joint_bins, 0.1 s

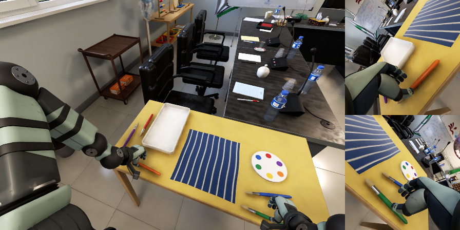R joints 122 52 27 142 39 50 -21, 377 -242 55, 0 0 -100, 100 -4 0, 28, tips 13 19 105, 18 60 105, 3 60 105, -10 60 102. L joints 137 43 -7 139 -2 39 -49, 378 279 53, -1 1 -100, -100 7 1, 27, tips 12 -19 104, 18 -59 106, 4 -59 105, -10 -60 102. Torso joints 708. Base. Camera 129 30 664, 66 26 -71, 37 -93 0

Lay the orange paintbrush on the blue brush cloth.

123 128 128 126 125 131 126 90 128 128 128 128 128 128 128 128 128 128 128 128 122 129 131 124 125 128 124 87 128 128 128 128 128 128 128 128 128 128 128 128 128 128 128 128
